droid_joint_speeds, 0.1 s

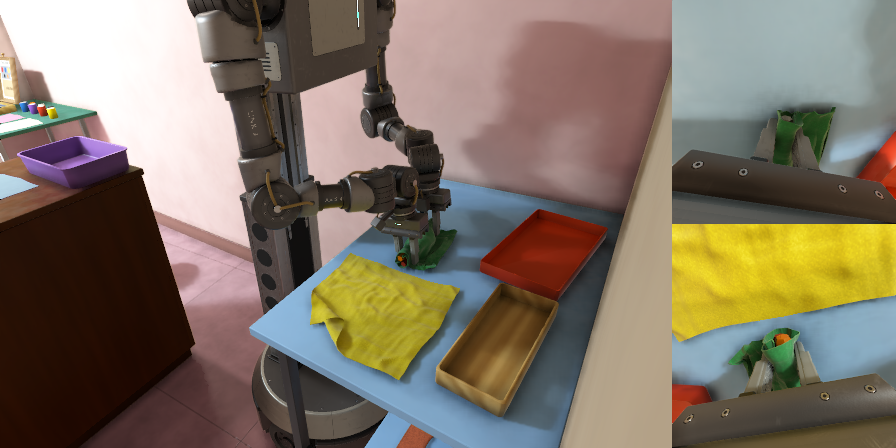R joints 5 6 -52 93 -26 -87 -9, 316 -24 16, 14 -1 -99, -99 5 -14, 28. L joints -7 13 -33 103 -25 -83 -34, 317 131 16, 14 -1 -99, 99 -5 14, 20. Torso joints 919. Base. Camera 678 -843 623, -50 71 -49, 84 54 -7

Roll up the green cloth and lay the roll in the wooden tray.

[0.01, 0.00, -0.02, 0.01, 0.01, -0.01, 0.02, 0.77, 0.01, 0.01, -0.02, -0.01, 0.01, 0.01, 0.01, 0.90, 0.000, 0.000, 0.000, 0.00]
